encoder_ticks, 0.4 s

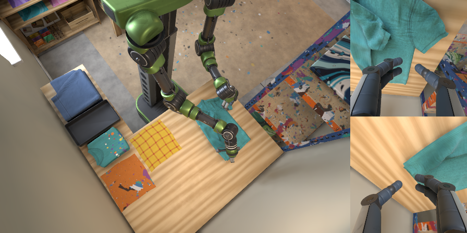R joints -14 19 80 -32 -62 -119, 676 -117 118, 22 10 -97, -79 60 -12, 26, tips 0 -22 145, 12 21 146, -12 21 146. L joints -28 -3 109 -44 -106 -73, 461 116 117, 27 -3 -96, 7 100 -1, 25, tips 0 22 145, 12 -21 147, -12 -21 146. Torso joints 705. Base. Camera 499 -538 1399, -17 25 -95, 69 72 7
1886,2268,2958,1687,1343,690,26,0,-22,145,12,21,146,-12,21,146,1725,2013,3293,1549,841,1222,25,0,22,145,12,-21,147,-12,-21,146,705,0,0,2048

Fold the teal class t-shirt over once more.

1882,2278,2941,1682,1345,696,26,0,-22,145,12,21,146,-12,22,147,1737,2016,3287,1554,849,1215,26,0,22,145,12,-21,147,-12,-21,147,705,10,-71,2195
